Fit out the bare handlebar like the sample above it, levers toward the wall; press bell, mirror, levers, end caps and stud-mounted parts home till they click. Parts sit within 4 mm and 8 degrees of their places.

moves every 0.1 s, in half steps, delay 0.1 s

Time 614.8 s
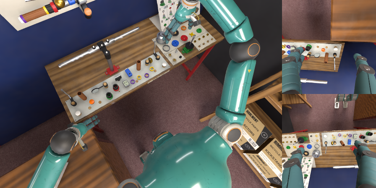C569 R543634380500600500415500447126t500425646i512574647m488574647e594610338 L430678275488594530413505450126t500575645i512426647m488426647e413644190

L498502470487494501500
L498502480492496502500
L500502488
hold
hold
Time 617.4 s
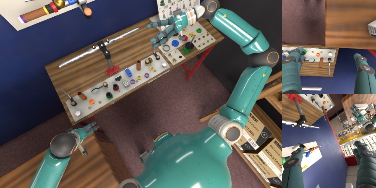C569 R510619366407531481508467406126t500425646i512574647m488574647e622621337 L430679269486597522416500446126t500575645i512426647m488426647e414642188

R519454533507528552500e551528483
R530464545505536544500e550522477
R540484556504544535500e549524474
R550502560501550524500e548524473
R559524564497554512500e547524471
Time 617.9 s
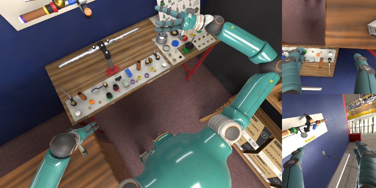C569 R518609378401491514489474404126t500425646i512574647m488574647e636628331 L430679269486597522416500446126t500575645i512426647m488426647e414642188

R567544559493554503500
R568568553489550491500
R572584543487548483500
R572598529484544473500
R572612513479538466500
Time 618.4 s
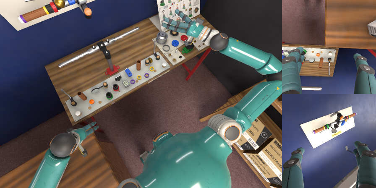C569 R537626393419499558445469422126t500425646i512574647m488574647e648634323 L430678269486597522416500446126t500575645i512426647m488426647e414642188

R570616497477532462500
R570616483476524459500
R564610470477518457500
R561606460475512458500
R556598453475508461500
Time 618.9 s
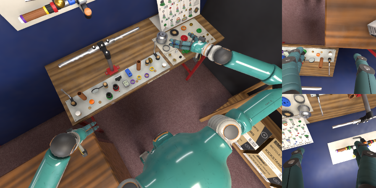C569 R556658389442539572419481444126t500425646i512574647m488574647e656638314 L430678269486596522416500446126t500575645i512426647m488426647e414642188

R551586449476504463500
R545574448478500467500e515514481
R539562449479498473500e511512483
R533550455483496478500e508508484
R526542462486496481500
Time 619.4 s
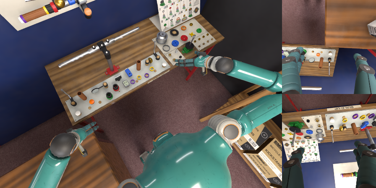C569 R569679375459568561415496448126t500425646i512574647m488574647e660641307 L430678269486596522416500446126t500575645i512426647m488426647e414642188

R517528473490498486500
R511516483492498490500
R505508492
hold
hold
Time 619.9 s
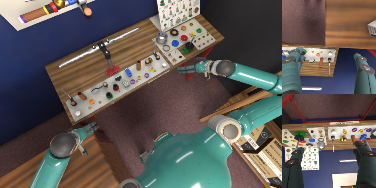C569 R573685369464575555416500446126t500425646i512574647m488574647e661641305 L430678269486597522416500446126t500575645i512426647m488426647e414642188

hold
B503500500
B511499500
B524499500
B537499500
B548498500
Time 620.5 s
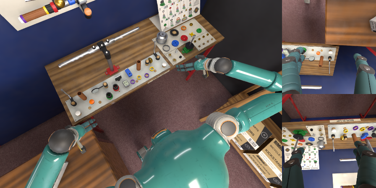C569 R570685375464575556416500446126t500425646i512574647m488574647e659641309 L427678274486596523416500446126t500575645i512426647m488426647e411642192

B555498500
B561498500
B563498500
B563497500
B560497499
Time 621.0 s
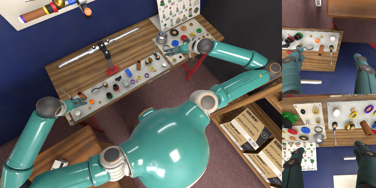C569 R554685403464575555416500446126t500425646i512574647m488574647e644641335 L410678302486596522416500446126t500575645i512426647m488426647e396642218

B554498499
R502498497 B546498500
B536499500
B525499500
B513500500
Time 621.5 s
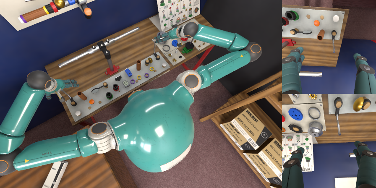C569 R541685426465576555416500446126t500425646i512574647m488574647e630641359 L397679325486597522416500446126t500575645i512426647m488426647e382642243

hold
hold
hold
hold
hold
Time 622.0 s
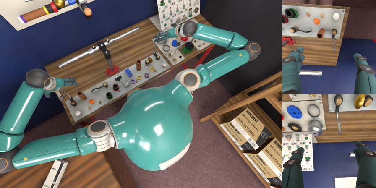C569 R540685426464575555416500446126t500425646i512574647m488574647e628641362 L397678326486596522416500446126t500575645i512426647m488426647e380642245

hold
hold
R475504487497500498500t500505500i500495500m500495500
R451510473493500496500t500512500i500488500m500488500
R430514465490498494500
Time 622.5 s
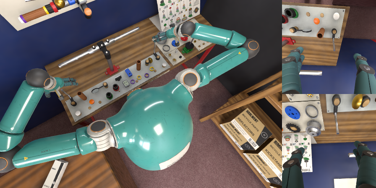C569 R536686425465577554416500446126t500428646i512571647m488571647e627641364 L397678326486596522416500446126t500575645i512426647m488426647e380642245

R420514459487498494500t500510499i500489499m500489499
R417514455487498494500t500507500i500489500m500489500
R418516453488498493500t500506500i500489500m500489500
R420518451488500493500t500506500i500488500m500488500
R421520450490500494500t500506500i500489499m500489499e401470567
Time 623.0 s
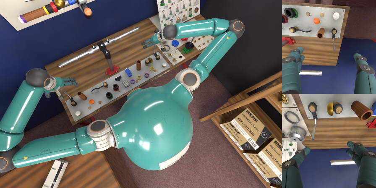C569 R515690413470584545417499445094t500442646i512553647m488553647e610633385 L396678326486596522416500446126t500575645i512426647m488426647e380642245

R422520448493500496500t500507500i500488494m500488494e395470557
R424522445495500497500t500508500i500488489m500488489e391474549
R428524442496500495500t500509499i500494493m500494493
R429524443498500496500t500509496i500496493m500496493
R429528441498500496500t500509492i500497495m500497495
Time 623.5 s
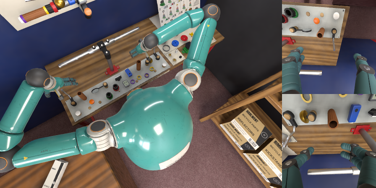C569 R494696398474588540416501445067t500453645i512537638m488537638e580626400 L396678326486596522416500446126t500575645i512426647m488426647e380642245

R430526439499500497500t500509490e375492514
R431526437499500497500t500505493
R431526437499500497500t500504494i500500499m500500499
R431526437499500497500t500502496
R433528438499500497500t500503501i500497499m500497499
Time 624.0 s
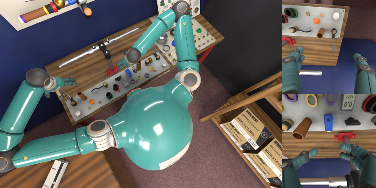C569 R475703381477589540416503446052t500464634i512533633m488533633e545625403 L396678326486596522416500446126t500575645i512426647m488426647e380642245

R433528438t500499502i500501500m500501500e390514468
R434528437500500500500t500501500i500499500m500499500e397514461
R435530438501500498500t500500497i500502500m500501500
R435530438i500501500m500501500
R435530435
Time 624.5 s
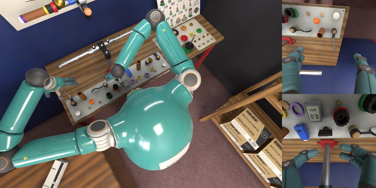C569 R457711364480589541416505447051t500465633i512533633m488533633e516629394 L396678326486596522416500446126t500575645i512426647m488426647e380642245

R435528438500500500500
R448524448
R461518461
R480510480e480504480
R494504494
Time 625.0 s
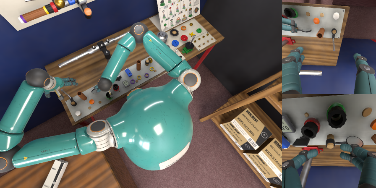C569 R443718350480589541416506447051t500465632i512534633m488534633e497637382 L396678326486596522416500446126t500575645i512426647m488426647e380642245

hold
hold
hold
hold
R497510505t500505498i500495498m500495498
R496518510
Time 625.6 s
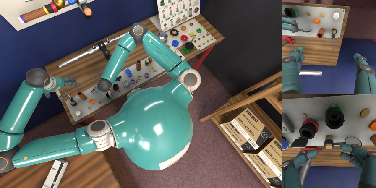C569 R443718350480589541416506446051t500465632i512534633m488534633e496636381 L396678326486596522416500446126t500575645i512426647m488426647e380642245

R494524513
R494526513i500497499m500497499
R494526513i500496499m500496499
R494522510t500504500m500496500
R495518508t500506499i500498499m500498499
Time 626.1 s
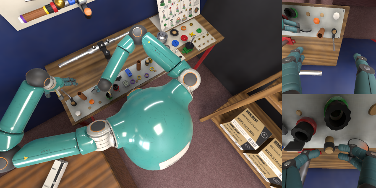C569 R441724353480589541416506446041t500470630i512528631m488528631e496641382 L396678326486597522416500446126t500575645i512426647m488426647e380642245

R497516508t500503500i500499500m500499500
Rt500503498i500496499m500496499
R499502502t500499500i500499500m500499500
Rt500502499i500497499m500497499
R500500500t500499501i500501501m500501501
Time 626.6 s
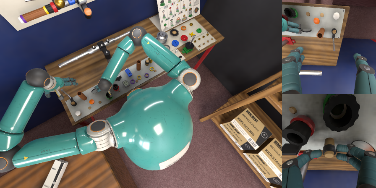C569 R440727355480589541416506446032t500475629i512524630m488524630e496643383 L396678326486596522416500446126t500575645i512426647m488426647e380642245

hold
Rt500504501i500496501m500496501
hold
Rt500505500i500495500m500495500
Rt500499500i500495500m500495500
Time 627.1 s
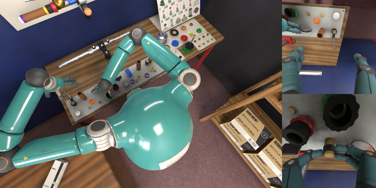C569 R441727355480589541416506446026t500478630i512521631m488521631e496643383 L396678326486596522416500446126t500575645i512426647m488426647e380642245

Ri500495500m500499500
Rt500502498i500497499m500497498
Rt500513493i500491495m500490495
Rt500521488i500485491m500484491
Rt500521487i500482490m500483491
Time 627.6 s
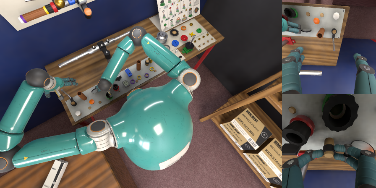C569 R440727355480589541416505446023t500478629i512519631m488519630e496643383 L396678326486597522416500446126t500575645i512426647m488426647e380642245

R500502500t500522487i500480489m500481490
Rt500521488i500481490m500482491
Rt500517491i500484492m500485493
Rt500519489i500483491m500483492
Rt500520487i500481489m500482490
Rt500521487m500481490
hold
Rm500482490
R500490500 Lt500492500i500508500m500509500
R502466501 Lt500488500i500512500m500512500
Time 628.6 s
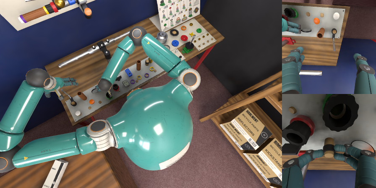C569 R440727355480589541416505446023t500479629i512519631m488519631e496643383 L396678326486597522416500446126t500575645i512426647m488426647e380642245

R508448505494494506500t500520488 Lt500489500i500512500m500511500
R522448509488488516500t500518489i500482489m500483491e560464547 Lt500491499i500511499m500511499
R533458511481486523500t500514492i500485491m500486493e579472559 Lt500493500i500511500m500511500
R535464512480484525500t500513493i500486492m500487494e591488565 Lt500494500i500511500m500511500
R536468514478482527500e603500565 Lt500494500i500505500m500505500
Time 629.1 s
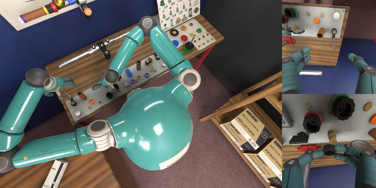C569 R445715357465589529421489440023t500479629i512520631m488519631e507636391 L397678326486596522416500446097t500559646i512445647m488445647e380642245

R535470515477484526500 Lt500493500i500505500m500505500
R533470516477486526500 Lt500493500i500504500m500504500
R531468518478488527500t500515492i500484491m500485493 Lt500500501
R529468521477490528500t500513494i500486492m500487494 Lt500486500i500515499m500514499
R526468523476494527500 Lt500498500i500501500m500501500
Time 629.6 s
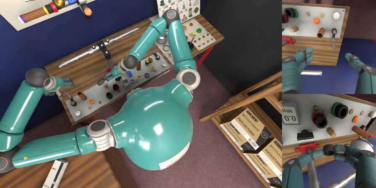C569 R454706360441581505436458435023t500479629i512520631m488519631e537638406 L396678326486596522416500446084t500553646i512452647m488452647e380642245

R522470526476500527500 Lt500497499
R518470528476504527500
R513472532476508527500 L515506507
R509474534474512526500 L540514518500498500500
R508476536475514524500 L562524532499496497500
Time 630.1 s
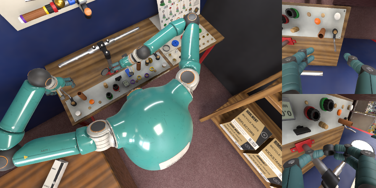C569 R458698367422562491450429450023t500479630i512519631m488519631e565645409 L399679327486596522416500446078t500548646i512453647m488453647e380643247

R510474540476516523500 L579530540
R515474543478518524500 L586532543499496497500
R524474548478520527500 L591532543500496496500e501520614
R536474556480520528500 L591534543500496496500e510506608
R546474562483520527500 L589532542499496497500e518496606
